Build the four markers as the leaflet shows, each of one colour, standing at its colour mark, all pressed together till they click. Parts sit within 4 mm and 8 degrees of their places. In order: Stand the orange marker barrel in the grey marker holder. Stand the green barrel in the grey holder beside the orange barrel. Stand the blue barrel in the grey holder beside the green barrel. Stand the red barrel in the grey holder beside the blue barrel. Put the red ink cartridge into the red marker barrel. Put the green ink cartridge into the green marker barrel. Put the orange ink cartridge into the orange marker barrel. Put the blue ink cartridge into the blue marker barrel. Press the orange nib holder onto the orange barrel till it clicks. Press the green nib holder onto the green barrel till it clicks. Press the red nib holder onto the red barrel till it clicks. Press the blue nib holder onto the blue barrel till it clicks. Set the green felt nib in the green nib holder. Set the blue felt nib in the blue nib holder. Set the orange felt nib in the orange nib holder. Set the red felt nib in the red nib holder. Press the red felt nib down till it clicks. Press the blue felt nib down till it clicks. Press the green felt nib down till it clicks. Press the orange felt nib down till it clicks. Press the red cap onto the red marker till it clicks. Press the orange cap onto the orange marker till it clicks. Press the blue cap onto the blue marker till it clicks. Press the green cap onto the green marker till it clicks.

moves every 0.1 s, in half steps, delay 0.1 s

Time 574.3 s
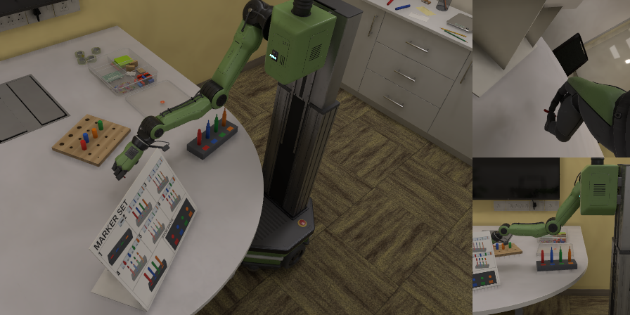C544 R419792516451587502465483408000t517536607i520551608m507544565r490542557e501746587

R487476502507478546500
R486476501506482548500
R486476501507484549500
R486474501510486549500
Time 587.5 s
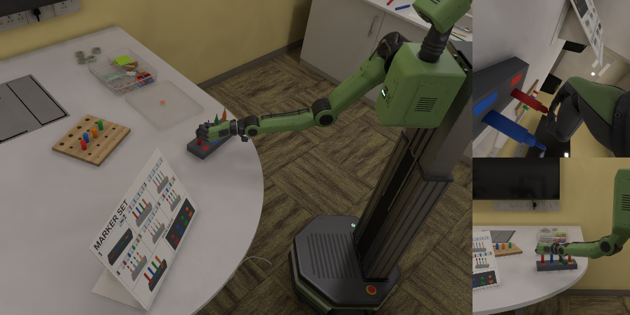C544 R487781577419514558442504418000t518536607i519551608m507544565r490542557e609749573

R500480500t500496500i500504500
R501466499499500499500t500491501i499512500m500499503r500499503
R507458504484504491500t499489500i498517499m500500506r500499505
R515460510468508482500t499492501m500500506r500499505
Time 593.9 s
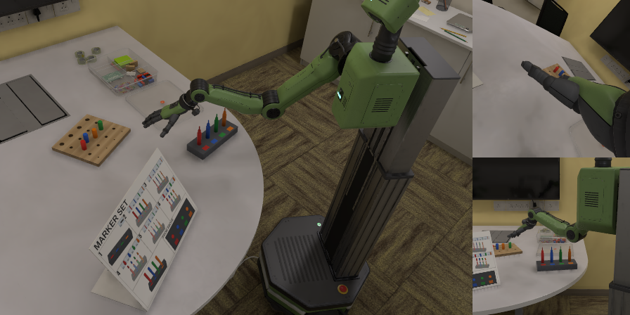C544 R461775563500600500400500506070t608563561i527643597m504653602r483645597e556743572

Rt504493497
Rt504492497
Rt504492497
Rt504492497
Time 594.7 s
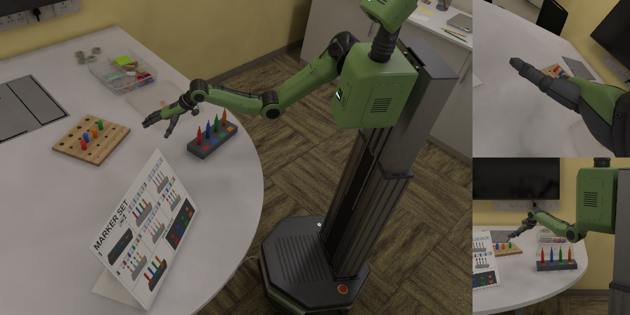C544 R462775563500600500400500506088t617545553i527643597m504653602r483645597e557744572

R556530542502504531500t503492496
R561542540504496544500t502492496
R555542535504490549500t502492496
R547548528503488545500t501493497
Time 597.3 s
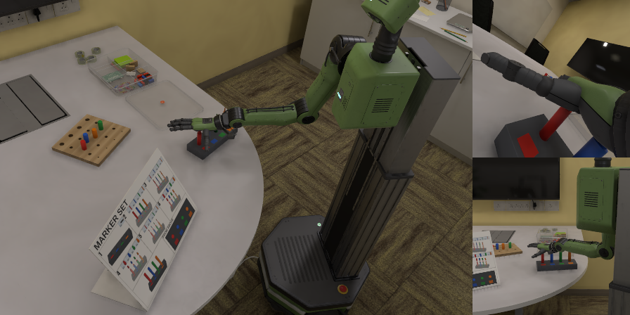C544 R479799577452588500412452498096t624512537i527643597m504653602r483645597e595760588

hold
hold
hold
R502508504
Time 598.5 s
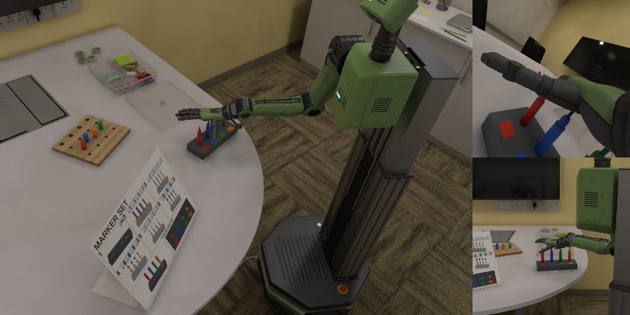C544 R487793586453588501412453501096t623512537i527643597m504653602r483645597e603758599

R502526504
R500526503
R497524503
R498524506
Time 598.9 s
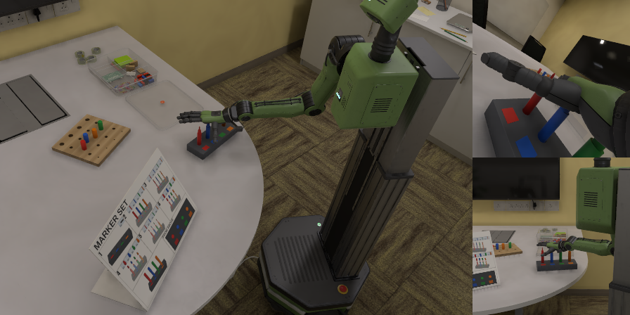C544 R488798588453588501412453501096t623512537i527643597m504653602r483645597e604758599

R498528509
hold
R498524509
hold
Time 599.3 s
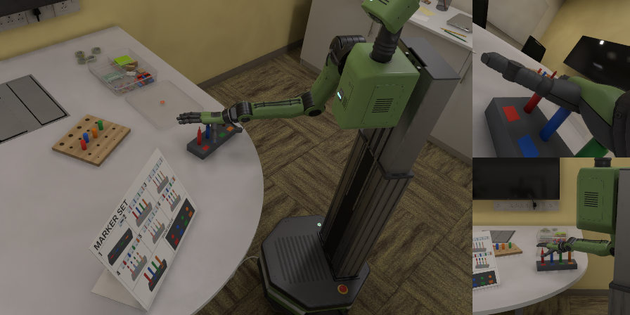C544 R487799588453588501412453501096t623512537i527643597m504653602r483645597e603758598

hold
R500504506
R503482503
R509464516
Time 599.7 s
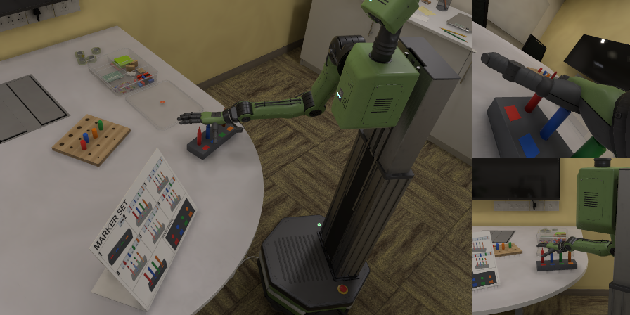C544 R488798588454589501411454501096t623512537i527643597m504653602r483645597e604758599

R520456531500502503500
R532472542
R534492543
R523510534
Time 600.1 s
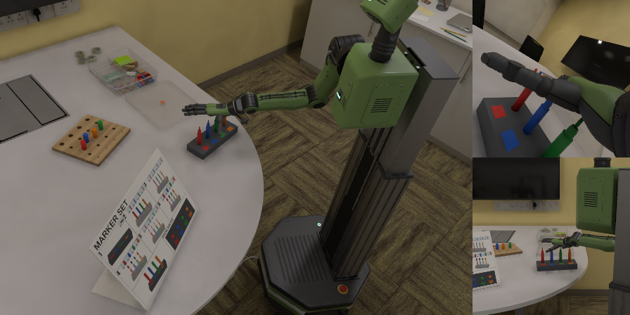C544 R494792595453588502412453502096t623512537i527643597m504653602r483645597e608755608

R512520519500498500500
R506524508
R501526501
R499526501
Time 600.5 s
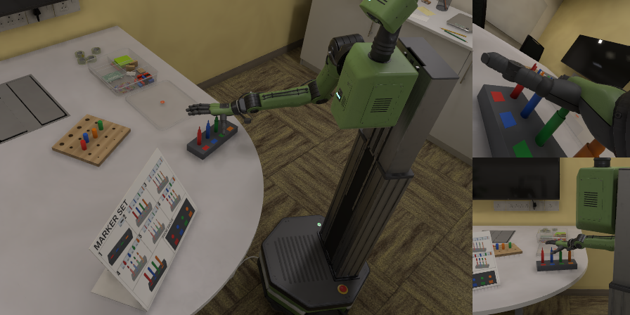C544 R496796598453588501412453501096t623512537i527643597m504653602r483645597e612752612

R495524503
R496522504
R498526506
R496526507
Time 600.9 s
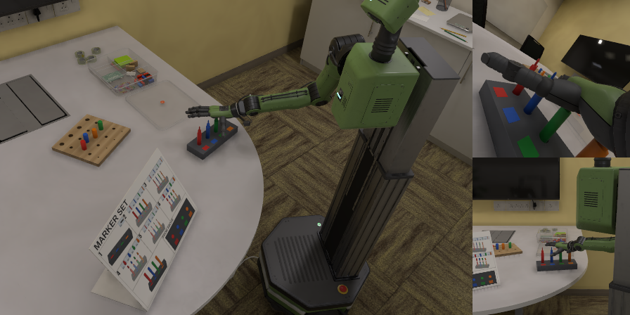C544 R496799598453588501412453501096t623512537i527643597m504653602r483645597e611753610

hold
hold
R498492506
R505464507
R517456529500496503500
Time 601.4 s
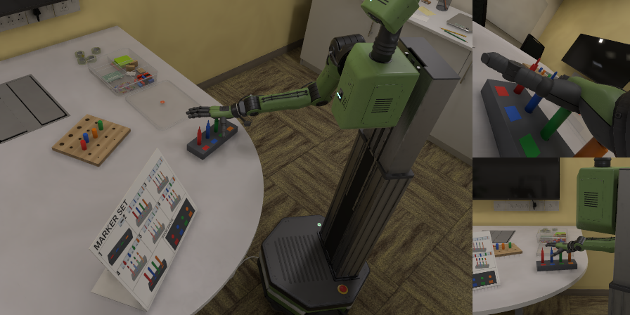C544 R497798598454589501411454501096t623512537i527643597m504653602r483645597e611753611

R539470553500494503500
R538494550499492501500
R525516533500494500500
R511528515
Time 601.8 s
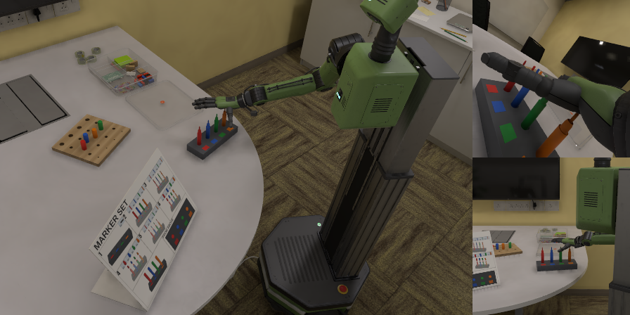C544 R503792607453588499412453498096t623512537i527643597m504653602r483645597e616744625

R503528503
R499526499
R499524501500502500500
R499524504
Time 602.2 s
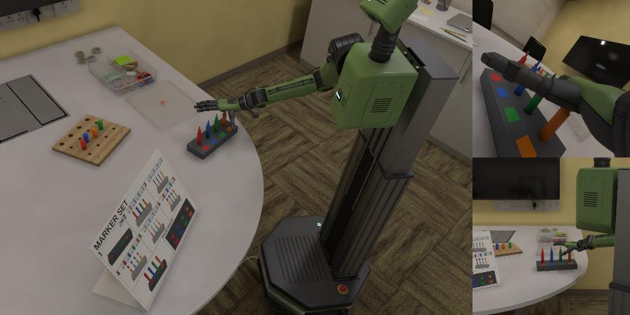C544 R504798609453588499412453497096t623512537i527643597m504653602r483645597e617745623

R498528506
hold
R496526507
R493526507
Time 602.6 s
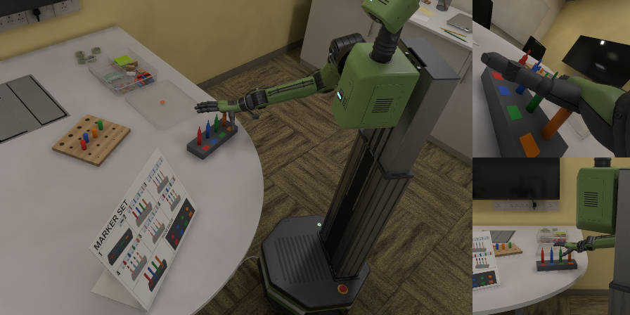C544 R505799608454589499411454497096t623512537i527643597m504653602r483645597e617745622

hold
hold
hold
R489508506
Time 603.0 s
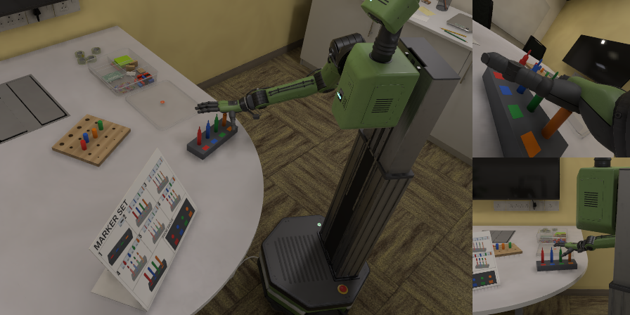C544 R506799608454589499411454497096t623512537i527643597m504653602r483645597e617745622

R490490505
R487472502499498504500
R490450499499496504500
R496424499500494503500
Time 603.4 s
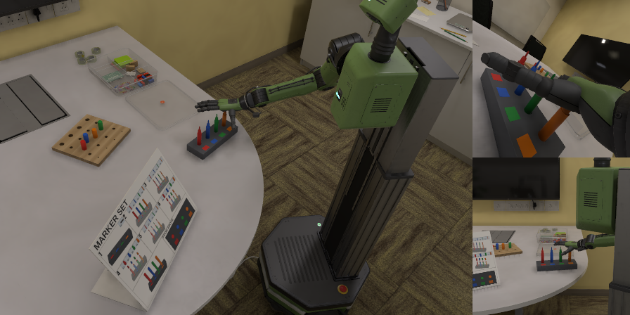C544 R505796609454589499411454497096t623512537i527643597m504653602r483645597e618743625

R497404500501496499500
R496394499501508493500
R498398496501524490500
R500418494499540492500
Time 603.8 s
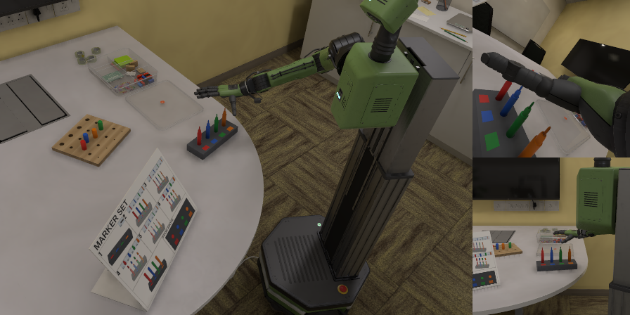C544 R504777609456590499410456497096t623512537i527643597m504653602r483645597e614729638

R498438496499550492500
R498446496498554490500
R494442498496554486500
R493430499493552483500
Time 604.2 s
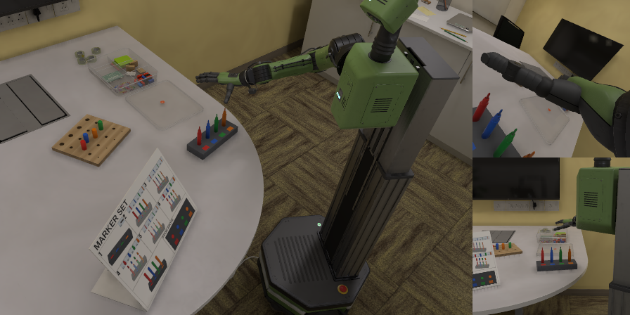C544 R505761609464593512412462529096t623512537i527643597m504653602r483645597e607733635

R496422499490550481500
R494422500486546477500
R491438498482540476500
R486510495480526477500
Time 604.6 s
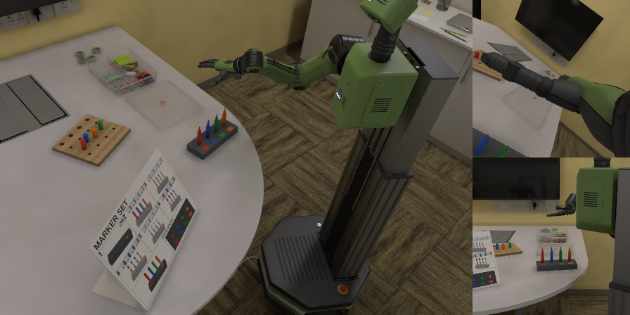C544 R504746609483597514426478563096t623512537i527643597m504653602r483645597e586743619

R480586490482514478500
R482614490485502484500
R482602490491494492500
R487582491497488497500
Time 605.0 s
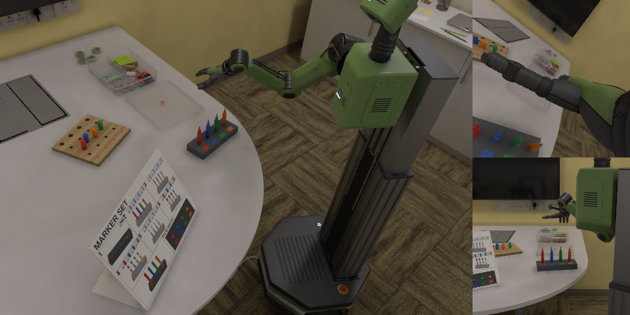C544 R501758606499600502433498574096t623512537i527643597m504653601r483645597e579747609

R491562492500486500500
R494534495
hold
R500500497
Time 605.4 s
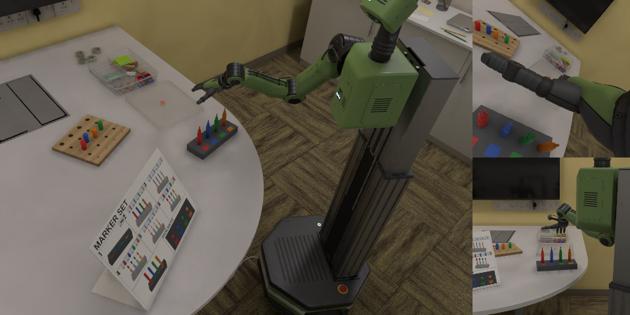C544 R499771605501600500427501568096t623512537i527643597m504653601r483645597e584750606

R501500499500500500500
hold
Rt497494515i499496505m500498503r500499502
Rt480482545i498485515m501487512r500481515
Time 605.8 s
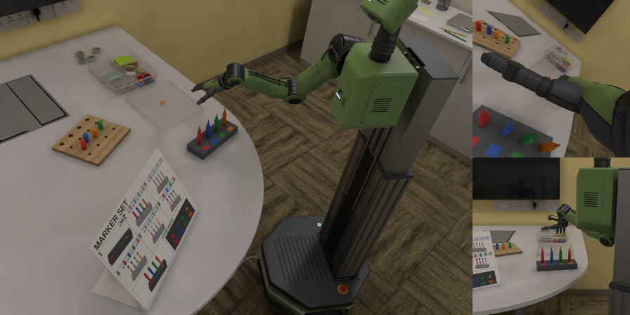C544 R499771604501600500427501568096t623512537i527643597m504653601r483645597e584750606

Rt455476565i498476520m502470520r503429520
Rt427481564i498469521m502464519r507402486
Rt413494542m501468511r507422451
Ri499486506m500481504
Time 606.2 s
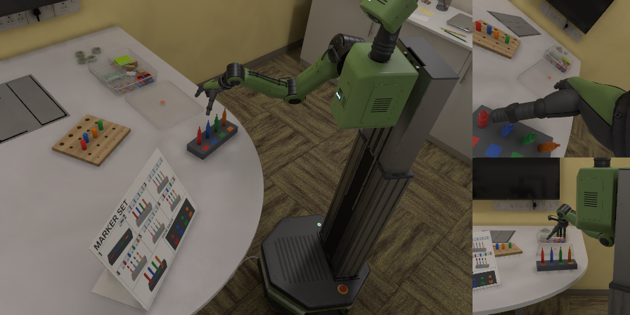C544 R499771604501600500427501568096t580486604i525620618m506625621r485573616e584750606

hold
Rt489502500r500500494
Rt496500500
R494494495500496500500t498513502i500495500m500492500
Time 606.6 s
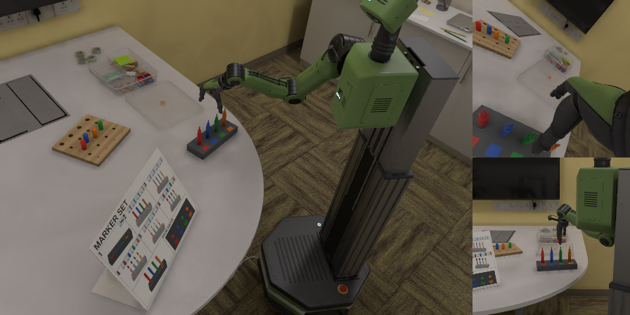C544 R499771604501600500427501568096t517488623i524602626m506606625r490540567e584750606

R485484484501492501500t499518502i500491500m500488500
R470482468499482501500t500515501m500488500
R447488448500468500500t500510499m500488500
R431498431500458500500t500510499i500494498m500488500
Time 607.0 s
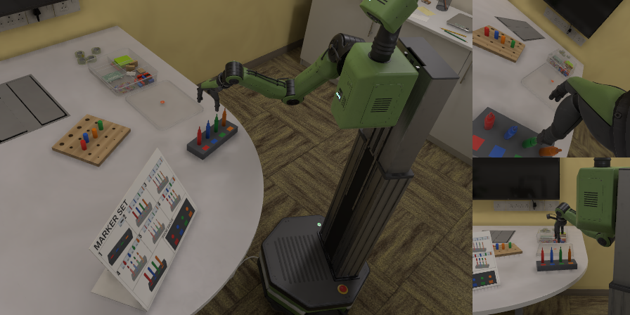C544 R496769601500600500422500563075t515504625i523592627m506595625r490540566e581750604

R418508417500456500500t500513500i500491499m500488500
R412516412499456501500t500512500i500489500m500488500
R411524410500458503500t500503500i500487500m500489500
R414534410500460503500t500502500i500489500m500495500
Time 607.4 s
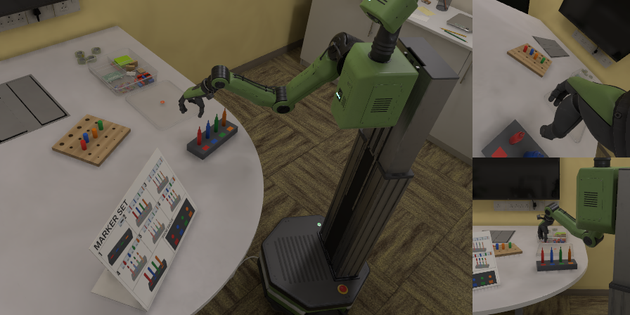C544 R478770584501600500406501535050t515517624i523583625m506580625r490540566e569750588

R417542413500466500500t500502500i500495500m500496500
R423548421500472500500i500498500
R436556433500476503500t499500500m500499500
R454558449500484503500t500505499i500496499m500497499r500500498
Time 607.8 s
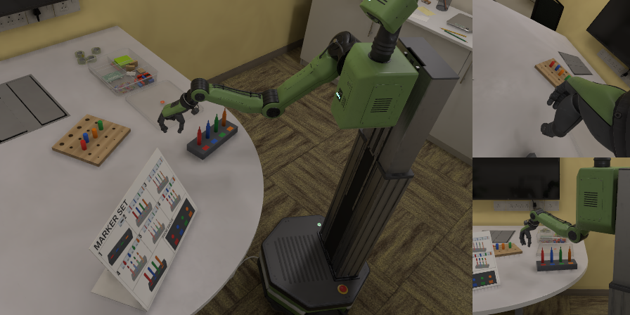C544 R460779566501600500400501509039t515520624i523574625m506573625r490540566e556743573

R473556470499490501500t500501500i500499500m500499500r500500499
R488542487t500505500i500498500m500497500r500500499
R497522495t500499501i500502501m500501501r500500501
R500506500
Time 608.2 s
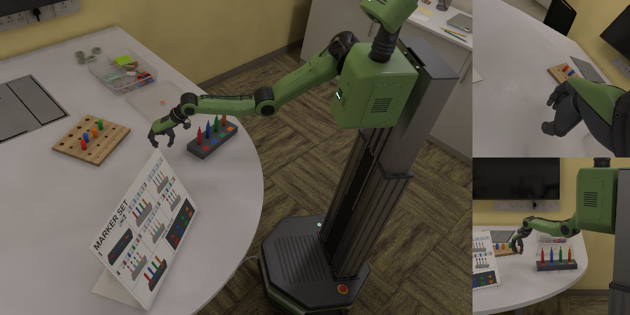C544 R453790558501600500400501500034t515522624i524572625m506571625r490540565e550737568

Ri500501500
Rt500499500
hold
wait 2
R499500501
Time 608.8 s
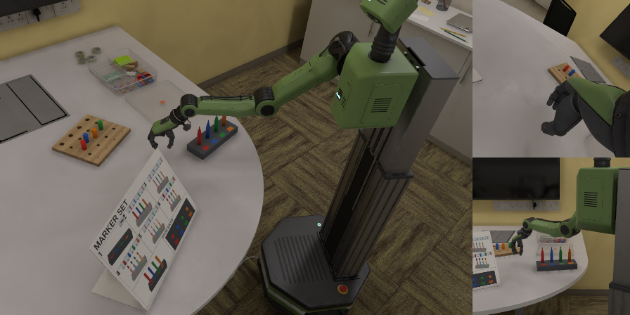C544 R453791558500600500400500500036t515521625i523573625m506572626r490540566e550737568

hold
hold
hold
B502500500
B509500499
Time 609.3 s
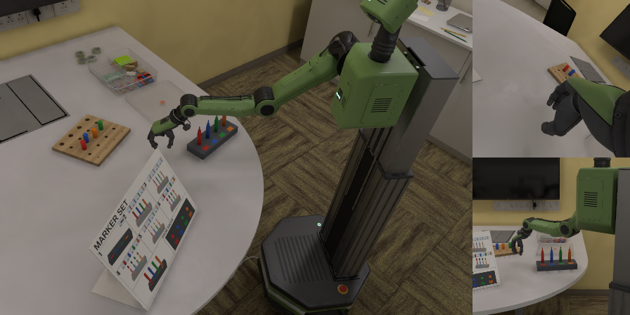C544 R453791558500600500400500500036t515521625i523573625m506572626r490540566e550737568

B520500497
B531500496
B540500495
B548500494
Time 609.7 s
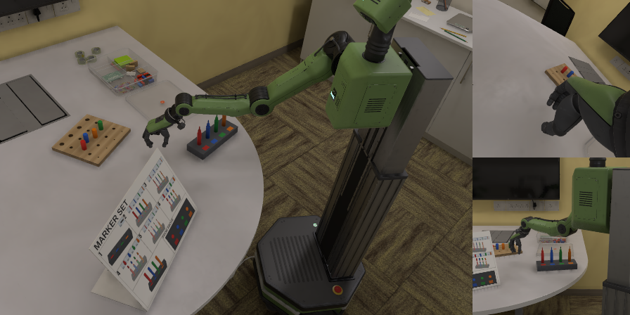C544 R446790559500600500400500501036t515521625i523573625m506572626r490540566e542737568

B556500492
B561500491
B564499490
B566499490
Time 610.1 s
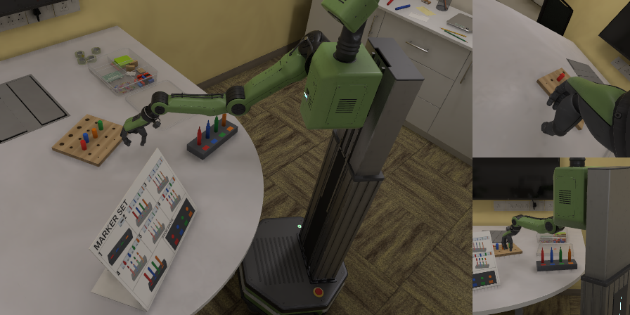C544 R423791560500600500400500503036t515521625i523573625m506572626r490540566e520737567

B566500491
B563500492
B559499490
B553499491
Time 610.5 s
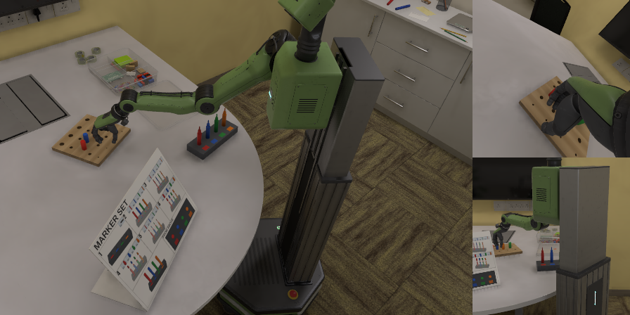C544 R395791562500600500400500506036t515521625i523573625m506572626r490540566e492737566

B545500494
B536500496
B526500496
B516500497
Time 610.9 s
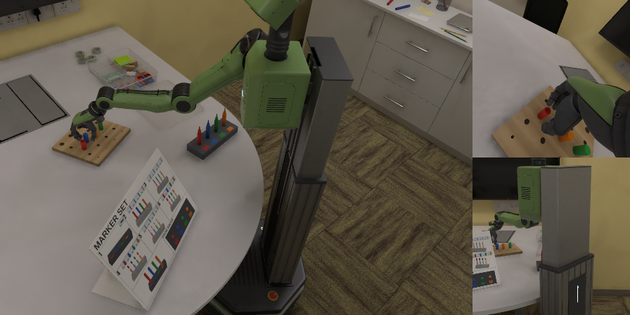C544 R375791565500600500400500508036t515521625i523573625m506572626r490540566e473737566

hold
hold
hold
hold
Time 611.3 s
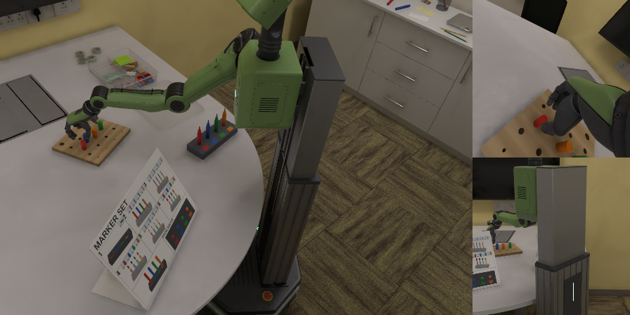C544 R372791565500600500400500509036t515521625i523573625m506572626r490540566e469737566

hold
hold
hold
hold
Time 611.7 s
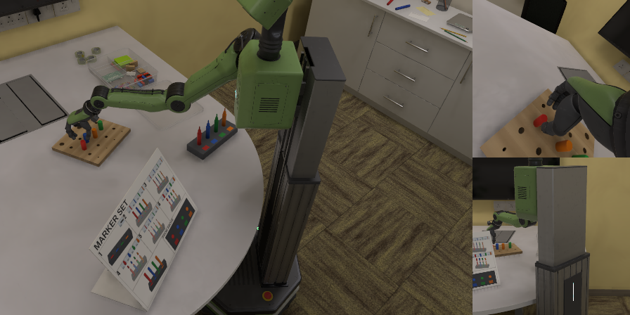C544 R372791565500600500400500509036t515521625i523573625m506572626r490540566e469737566

hold
hold
R501510499t500506500i500496500m500494500
R503522497
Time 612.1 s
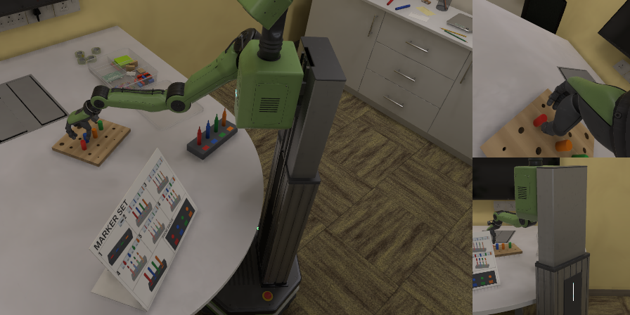C544 R372791566500600500400500509036t515521625i523572625m506572626r490540566e469737566

R503528497500498500500t500506500i500496500m500494500
R501526499t500505500i500496500m500494500
R500524500t500505500i500496500m500494500
R500522500t500505500i500496500m500494500
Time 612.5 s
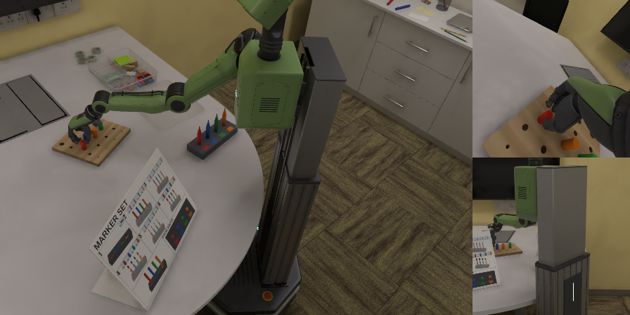C544 R373797565500600500400500508022t515529625i523567625m506564626r490540566e469737566

R500514500t500505499i500495500m500494499
R499506499t500505499i500495500m500494499
Rt500500499i500495500m500499500
R500502500t500501500i500499500m500499500
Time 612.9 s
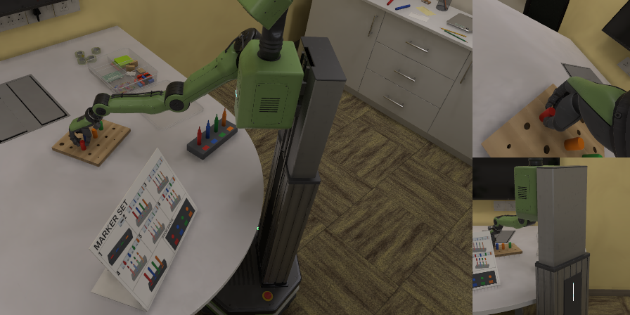C544 R372799565500600500400500508014t515532625i524562626m506559626r490540566e468736566

Rt500507498i500498499m500497498r500500499
Rt501513496i499497498m500494497r500500497
Rt501512497m500495498
Ri499496499m500495498r500500497
R500498500r500500497
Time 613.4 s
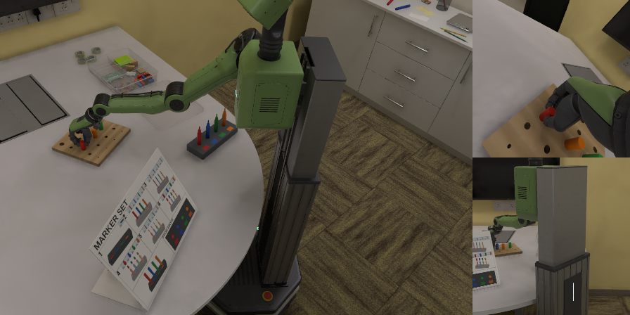C544 R372800565500600500400500508012t516533624i524562625m506559625r490540563e468736566

R501482501t500510497
R506466502500502500500r500500497
R530458508500504500500
R555456514500506500500r500501497
